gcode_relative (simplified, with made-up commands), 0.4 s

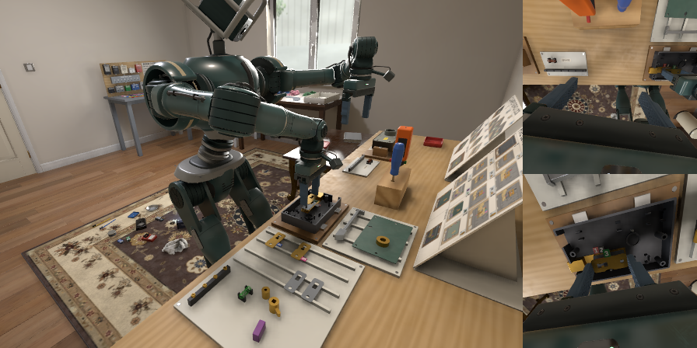R 370 -7 49, 0 0 -100, 1 -100 0, 60. L 401 237 246, -1 0 -100, -22 -98 0, 110. Base. Camera 699 -649 454, -57 71 -42, 79 61 -3

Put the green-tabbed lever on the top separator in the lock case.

T1 G91 G1 X0.3 Y-0.1 Z-9.8 A0.0 B0.0 C0.0 S50.2
